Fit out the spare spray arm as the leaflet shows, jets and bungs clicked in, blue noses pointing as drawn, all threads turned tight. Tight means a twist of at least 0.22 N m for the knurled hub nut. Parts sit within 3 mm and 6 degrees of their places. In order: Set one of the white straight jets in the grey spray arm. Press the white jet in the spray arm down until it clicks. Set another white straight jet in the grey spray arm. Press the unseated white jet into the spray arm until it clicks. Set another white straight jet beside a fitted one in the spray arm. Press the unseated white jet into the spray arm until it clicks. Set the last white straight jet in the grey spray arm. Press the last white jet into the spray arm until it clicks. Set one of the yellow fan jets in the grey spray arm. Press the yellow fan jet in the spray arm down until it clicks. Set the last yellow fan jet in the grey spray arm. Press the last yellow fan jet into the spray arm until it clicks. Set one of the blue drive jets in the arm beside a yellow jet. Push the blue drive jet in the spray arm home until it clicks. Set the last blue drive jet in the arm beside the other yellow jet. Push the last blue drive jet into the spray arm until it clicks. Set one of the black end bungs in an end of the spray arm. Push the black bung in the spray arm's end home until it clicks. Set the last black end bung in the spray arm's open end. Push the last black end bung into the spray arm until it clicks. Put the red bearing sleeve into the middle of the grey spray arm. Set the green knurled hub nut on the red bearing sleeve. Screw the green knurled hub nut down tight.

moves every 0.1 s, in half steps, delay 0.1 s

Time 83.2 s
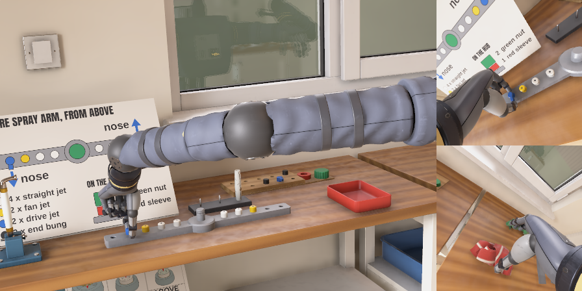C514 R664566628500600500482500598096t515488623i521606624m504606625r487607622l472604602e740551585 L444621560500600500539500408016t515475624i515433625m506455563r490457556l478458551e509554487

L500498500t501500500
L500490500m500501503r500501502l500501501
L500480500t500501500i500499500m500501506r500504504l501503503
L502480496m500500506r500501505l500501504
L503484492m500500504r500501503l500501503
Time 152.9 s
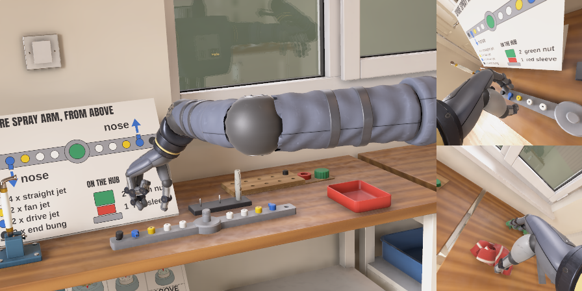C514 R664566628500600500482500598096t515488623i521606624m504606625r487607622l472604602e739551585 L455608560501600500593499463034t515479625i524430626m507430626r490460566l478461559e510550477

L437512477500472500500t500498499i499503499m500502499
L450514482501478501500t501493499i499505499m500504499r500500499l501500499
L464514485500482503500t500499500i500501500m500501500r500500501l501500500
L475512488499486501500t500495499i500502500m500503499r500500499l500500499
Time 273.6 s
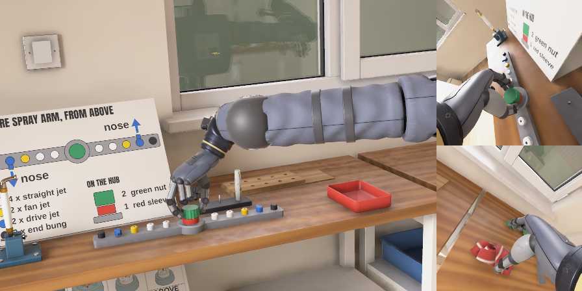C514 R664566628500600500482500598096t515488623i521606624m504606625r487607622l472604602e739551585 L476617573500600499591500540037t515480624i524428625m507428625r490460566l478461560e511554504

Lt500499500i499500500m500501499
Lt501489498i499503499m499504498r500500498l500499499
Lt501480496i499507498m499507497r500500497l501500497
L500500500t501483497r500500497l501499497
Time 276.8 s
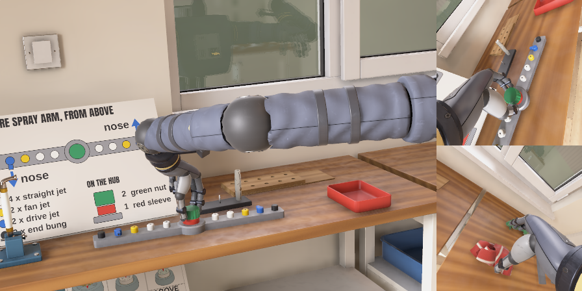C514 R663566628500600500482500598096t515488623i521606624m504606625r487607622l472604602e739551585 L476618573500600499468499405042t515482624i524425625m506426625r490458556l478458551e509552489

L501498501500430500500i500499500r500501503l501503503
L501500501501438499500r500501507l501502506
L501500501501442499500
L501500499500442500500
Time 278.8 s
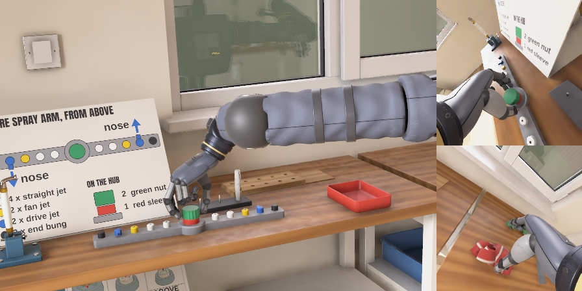C514 R664566628500600500482500598096t515488623i521606624m504606625r487607622l472604602e739551585 L476617573500600500596500528044t515483624i524424625m506424625r490460566l479461559e510553501

L500498497m500505500
Lt500496500i500504500
Lt500502500i500504500m500505500
Li500504500m500500501
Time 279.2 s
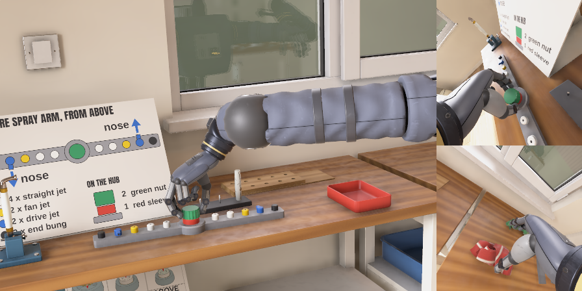C514 R664566628500600500482500598096t515488623i521606624m504606625r487607622l472604602e739551585 L476617572500600500596500528037t516480624i524428625m506428625r490460566l479461559e510553500

Lt499500500i499500500m499500500
Lt501483497i499506498m500507497r500499499l500500499
Lt502468491i498513496m500514494r500500497l501500497
L500502500i498514496m500514495
L499508499t502471491i498515496m499514495r500500497l501499497
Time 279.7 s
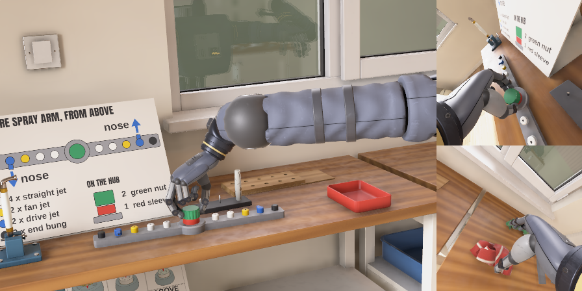C514 R664566628500600500482500598096t515488623i521606624m504606625r487607622l472604602e739551585 L476617572500600500596500528033t515478624i524430625m506430625r490460564l479461558e510553500

L496514498500504500500r500500497l501500497
L496514498500530500500t503467489i498517495m500516494r500500497l500500498
L497514497500558500500t504463486i498519494m500517493r500500497l500500498
L497514497499572499500t505459484i498520494m500519493r500499497l500499498
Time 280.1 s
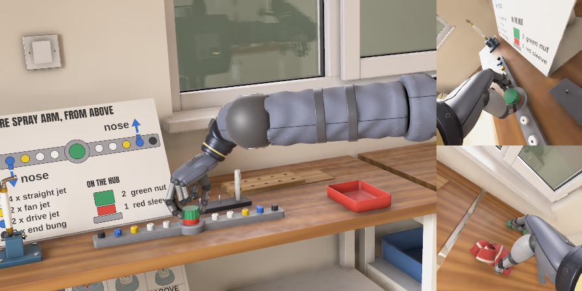C514 R664566628500600500482500598096t515488623i521606624m504606625r487607622l472604602e739551585 L476618572500600500598500519032t515478624i523431625m506431624r490460560l479461554e510553498

L497514497499574499500l500499498
L497514497500574500500t504459483
L497514497500568500500r499499498l500499499
L497514497499542501500
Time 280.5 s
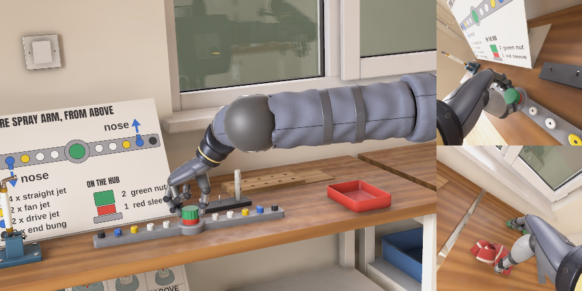C514 R664566628500600500482500598096t515488623i521606624m504606625r487607622l472604602e740551585 L476618572500600501594500466031t515478624i524432625m506431624r491459558l479460552e509551485

L496514498499516501500
L496514498499504499500m499519492r500498499l500499499
hold
hold
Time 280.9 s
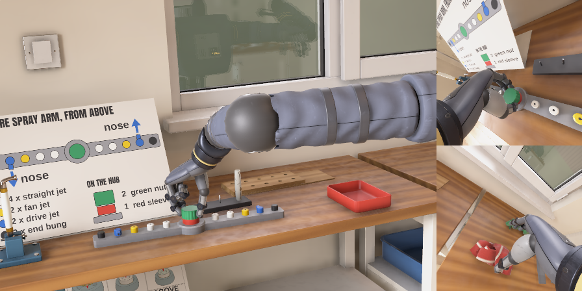C514 R664566628500600500482500598096t515488623i521606624m504606625r487607622l472604602e739551585 L476618572500600501586500448031t515477624i524431625m506431625r490458556l478459551e510550482

L497514497497528500500
L497514497497554500500
L497514497499560499500
L497514497500554500500
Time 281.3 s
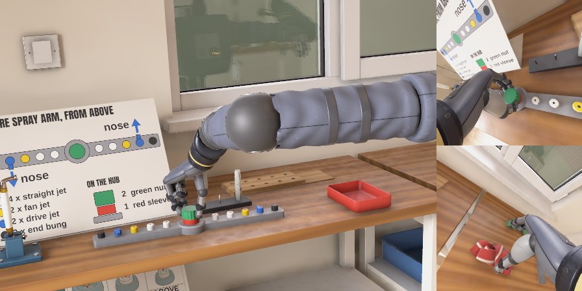C514 R664566628500600500482500598096t515488623i521606624m504606625r487607622l472604602e739551585 L476618572500600500574500433031t516477624i524431625m506431624r490457556l478458551e510550479

L497514497500534500500
hold
hold
Lt498460483i497522493m500517493
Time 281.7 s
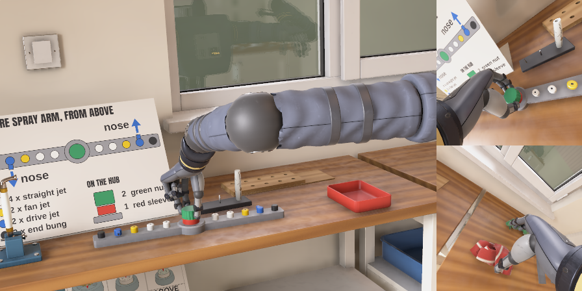C514 R664566628500600500482500598096t515488623i521606624m504606625r487607622l472604602e739551585 L476618572500600501555500416031t520477624i524431625m506432624r490457556l478458551e510549477

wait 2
L499514499497512500500
L499514499499520501500
L500514500500514500500t497460484
hold
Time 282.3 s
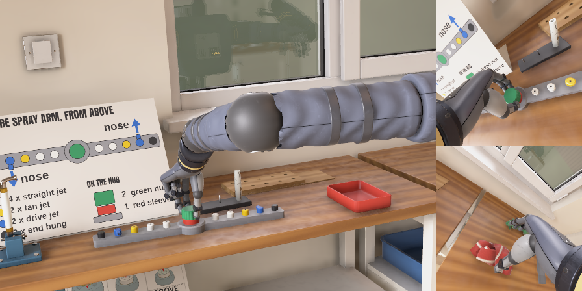C514 R664566628500600500482500598096t515488623i521606624m504606625r487607622l472604602e739551585 L476618572500600501549501413031t520477624i523431625m506432624r490457556l478458551e510549477

L499514499497504500500t496460483m500517494
hold
hold
L499514499499492499500t495460483i498521493
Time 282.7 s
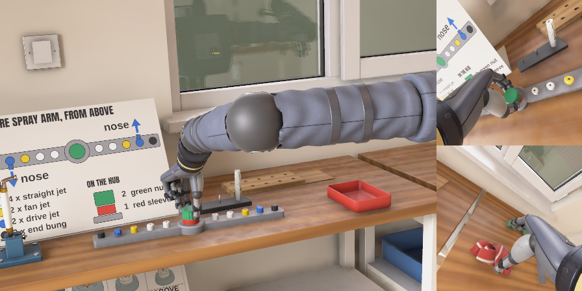C514 R664566628500600500482500598096t515488623i521606624m504606625r487607622l472604602e739551585 L476618572500600501548500412031t520477624i523431625m506432625r490457556l478458551e510549477

L499514499499482499500
L499512499499478501500
L499510499499478501500
L499504499497486500500
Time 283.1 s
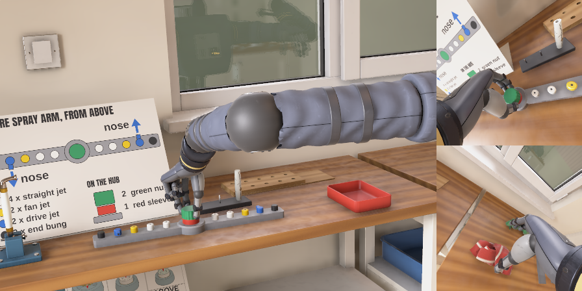C514 R664566628500600500482500598096t515488623i521606624m504606625r487607622l472604602e739551585 L476617572500600501558501418031t516477624i524431625m506431625r490457556l478458551e510549477

L497500497t499469490i498516496m500514495
Lt500489498i499505499m500506498
Lt502501500i500499500m500501500
Lt502502500i500498500m500499500
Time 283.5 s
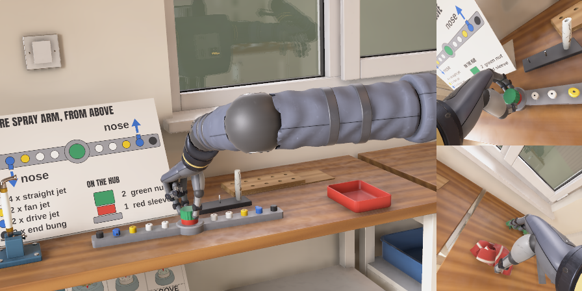C514 R664566628500600500482500598096t515488623i521606624m504606625r487607622l472604602e739551585 L476617572500600500563500422032t513478624i524431625m506430625r490457556l478458551e510549477

Lt501502500i500497500m500497500
Lt500503500i500496500m500496500
Lt500506500i500493500m500493500r500502504l500502504
Lt500504500i500495500m500495500r500501504l500501503
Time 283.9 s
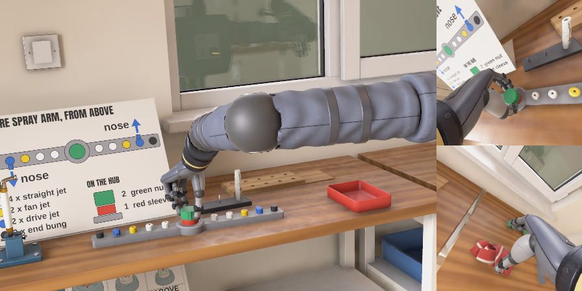C514 R664566628500600500482500598096t515488623i521606624m504606625r487607622l472604602e739551585 L476618572500600500563500422039t515481624i524427625m506427625r490457556l478458551e510549477

Lr500502507l501502506
Lr500500504l500500503
L500496500t500499500r500500503l500500503
L500476500r500500502l500500502
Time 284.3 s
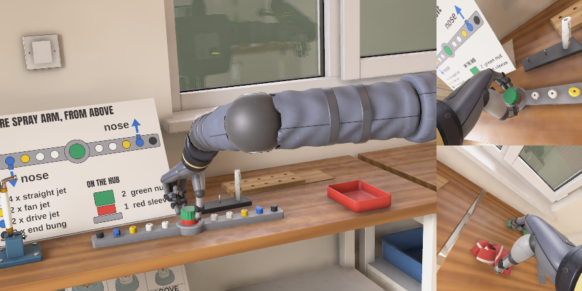C514 R664566628500600500482500598096t515488623i521606624m504606625r487607622l472604602e739551585 L476618572500600500563500422048t515485624i524422625m506422626r490459562l478460556e510549477

L500454500r500500502e502502490
L500446500e502502490
L501452499r500501501l501500501e502500493
L500472500r500501501e502498496
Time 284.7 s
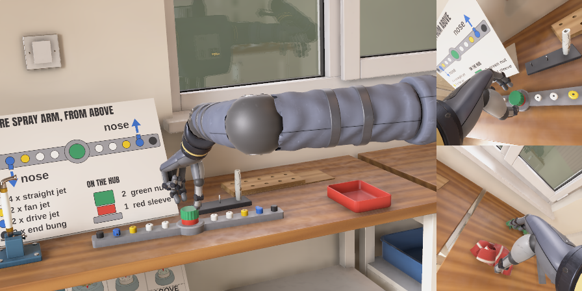C514 R664566628500600500482500598096t515488623i521606624m504606625r487607622l472604602e739551585 L476610572500600500563500422047t515484624i524422625m506422626r490459565l478460558e511549476

L500492500e500500500
Lr500500501l500501501e500500500
hold
L500496500
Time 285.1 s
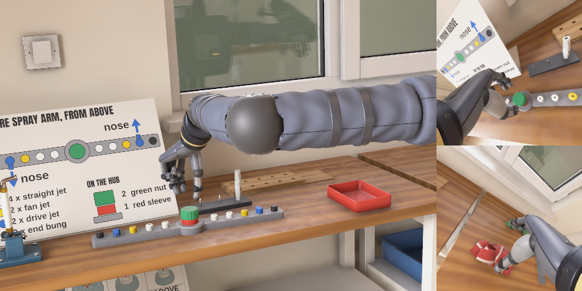C514 R664566628500600500482500598096t515488623i521606624m504606625r487607622l472604602e739551585 L476606572500600500563500422047t515484624i524422625m506422626r490460566l479461560e511549475

L496480498
L490462496
L475448488
L461444479
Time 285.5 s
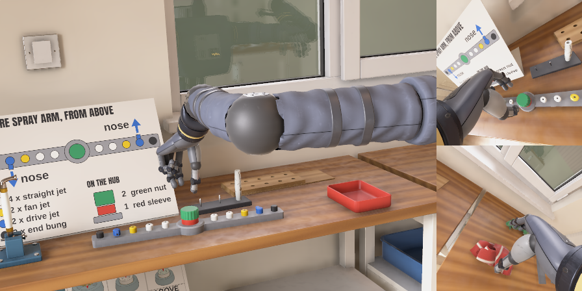C514 R664566628500600500482500598096t515488623i521606624m504606625r487607622l472604602e739551585 L474600571500600500563500422047t515484624i524422625m506422626r490460566l479461560e511549475

L457458475
L460478475
L468496481
L478506485
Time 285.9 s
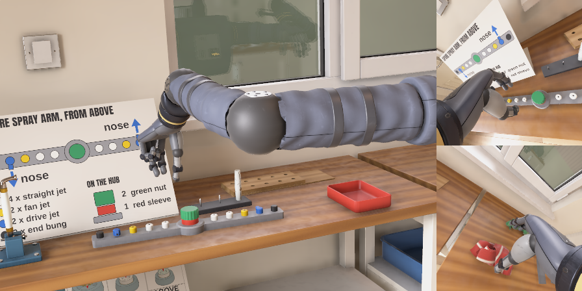C514 R664566628500600500482500598096t515488623i521606624m504606625r487607622l472604602e739551585 L465593566500600500563500422047t515484624i524422625m506422626r490460566l479461560e511548473

L489510491
L496508496
L500506497
hold
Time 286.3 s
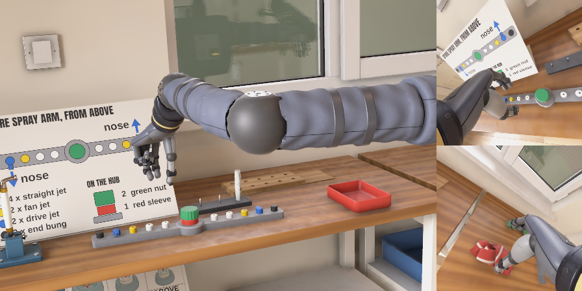C514 R664566628500600500482500598096t515488623i521606624m504606625r487607622l472604602e739551585 L463594564500600500563500422047t515484624i524422625m506422626r490460566l479461560e511548473

hold
L500500500
hold
hold
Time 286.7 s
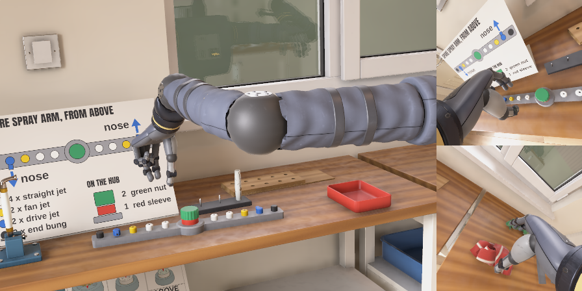C514 R664566628500600500482500598096t515488623i521606624m504606625r487607622l472604602e739551585 L463595564500600500563500422047t515484624i524422625m506422626r490460566l479461560e511548473

hold
hold
hold
hold
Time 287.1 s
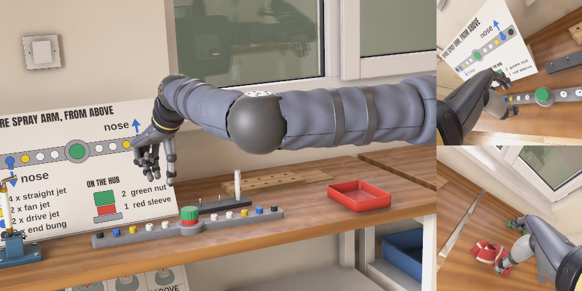C514 R664566628500600500482500598096t515488623i521606624m504606625r487607622l472604602e739551585 L463595564500600500563500422047t515484624i524422625m506422626r490460566l479461560e511548473

done
